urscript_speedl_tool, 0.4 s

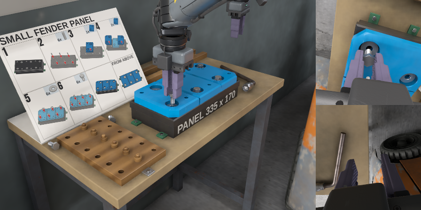R 298 399 1289, 0 100 0, 54 0 84, 40. L 33 411 815, 0 100 -1, -80 1 61, 18. Base. Camera 511, -1 48 88, 100 1 0

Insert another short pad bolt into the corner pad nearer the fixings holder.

speedl(in_tool([0.000, 0.000, 0.000, 0.00, 0.00, 0.00]), a=5) # right
rq_move(147) # right
speedl(in_tool([-0.001, 0.002, 0.025, 0.00, 0.00, 0.00]), a=5) # left
rq_move(222) # left
set_base([0.000, 0.000, 0.000])
